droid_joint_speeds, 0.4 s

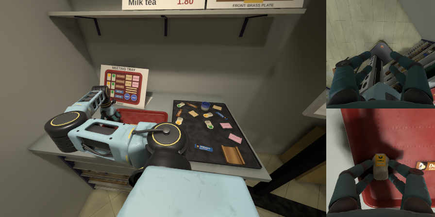R joints 88 0 96 76 91 84 -76, 445 -553 820, 0 0 -100, -100 1 0, 32, tips 19 -24 131, 19 24 131, -19 26 131, -19 -25 131. L joints 27 116 13 133 -44 101 0, 265 289 1070, 0 0 -100, 71 -70 0, 40, tips 19 28 131, 19 -28 131, -19 -28 131, -19 28 131. Torso joints 600. Base. Head -83 37. Camera 63 -86 1315, 9 -79 -60, -99 -12 0

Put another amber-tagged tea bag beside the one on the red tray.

[0.00, 0.00, 0.00, 0.00, 0.00, 0.00, 0.00, 0.64, 0.000, -0.003, 0.000, 0.000, 0.005, 0.000, 0.000, 0.006, 0.000, 0.000, -0.003, 0.000, 0.00, 0.00, 0.00, 0.00, 0.00, 0.00, 0.00, 0.64, 0.000, 0.000, 0.000, 0.000, 0.000, 0.000, 0.000, 0.000, 0.000, 0.000, 0.000, 0.000, 0.000, 0.000, 0.000, 0.000, 0.00, 0.00]
